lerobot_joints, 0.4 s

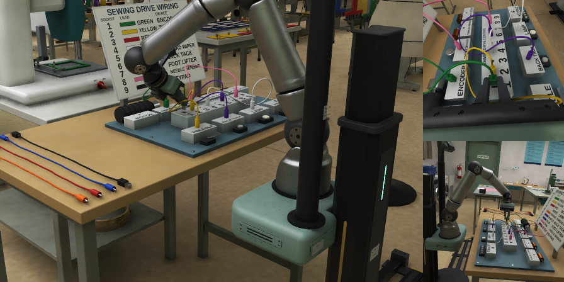R joints -9 21 18 108 -48 85 138, 469 29 98, 0 -75 -66, -100 0 -1, 15. Torso joints 343. Base. Camera -645 1133 539, 63 -70 -34, -74 -67 1
{"j1.pos": -9.5, "j2.pos": 20.8, "j3.pos": 18.3, "j4.pos": 108.3, "j5.pos": -48.3, "j6.pos": 84.6, "j7.pos": 137.9, "grip.pos": 13, "t1.pos": 343.2, "forward.pos": 0.0, "left.pos": 0.0, "turn_left.pos": 0.0}

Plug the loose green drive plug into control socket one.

{"j1.pos": -9.3, "j2.pos": 21.0, "j3.pos": 18.3, "j4.pos": 108.5, "j5.pos": -48.1, "j6.pos": 83.7, "j7.pos": 138.1, "grip.pos": 0, "t1.pos": 343.2, "forward.pos": 0.0, "left.pos": 0.2, "turn_left.pos": 0.0}
